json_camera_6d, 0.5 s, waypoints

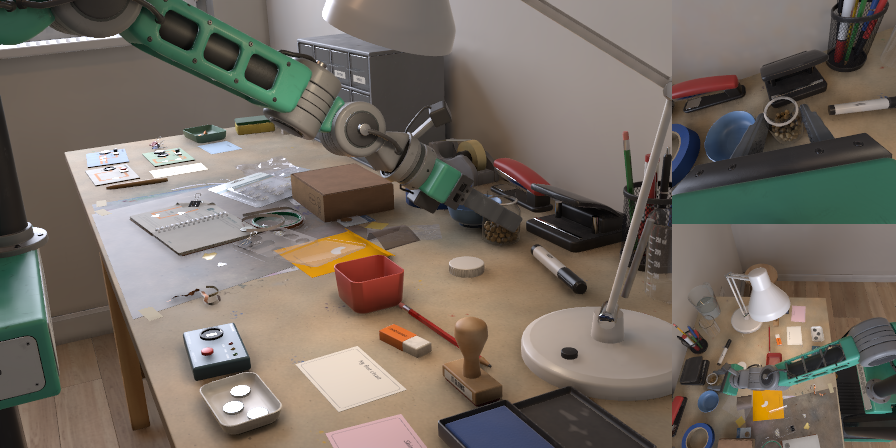R 236 -13 1097, 83 42 37, 26 30 -92, 52. Camera 403, -7 -94 -33
{"arm": {"position": [0.236, -0.013, 1.097], "rotation": [0.500, -0.854, -0.141, 0.257, 0.302, -0.918], "gripper": 0.052}}

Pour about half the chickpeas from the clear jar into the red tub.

{"arm": {"position": [0.213, -0.047, 1.073], "rotation": [0.533, -0.809, -0.248, 0.188, 0.399, -0.898], "gripper": 0.044}}
